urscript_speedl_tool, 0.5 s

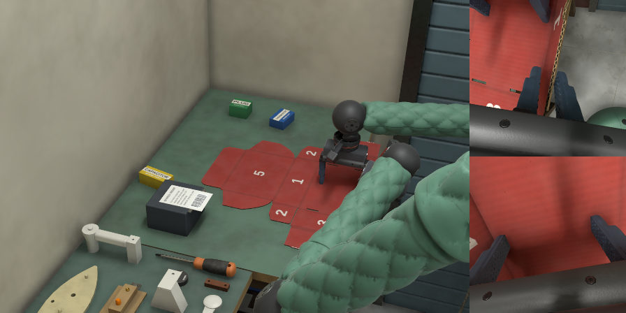R 292 1087 1519, 0 100 0, -94 0 34, 101. L 346 1042 1399, -14 85 51, 88 34 -32, 18. Camera 1902, 0 55 84, 100 0 0

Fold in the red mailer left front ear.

speedl(in_tool([0.000, 0.001, 0.001, 0.00, 0.00, 0.00]), a=5) # right
rq_move(21) # right
speedl(in_tool([-0.116, 0.062, -0.087, 0.30, -0.24, 0.11]), a=5) # left
rq_move(254) # left
